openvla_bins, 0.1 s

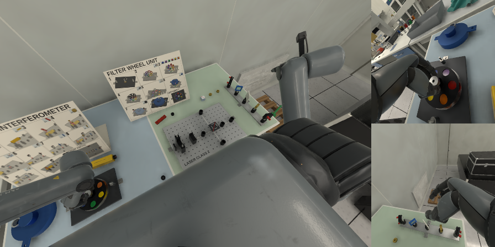R 414 -243 545, -26 -13 96, 92 -34 20, 19, tips 17 22 123, 26 71 125, 6 44 75, -13 40 66. L -423 301 530, 0 49 87, 47 -77 44, 26, tips 17 -26 123, 26 -69 124, 6 -68 124, -13 -42 57. Base. Head -28 60. Camera 672, 0 -49 -87

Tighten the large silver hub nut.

128 128 128 128 128 128 51 128 128 128 128 128 128 128 128 128 128 128 128 128 128 128 129 111 98 82 128 128 128 128 128 128 128 128 128 128 128 128 128 128 128 128 128
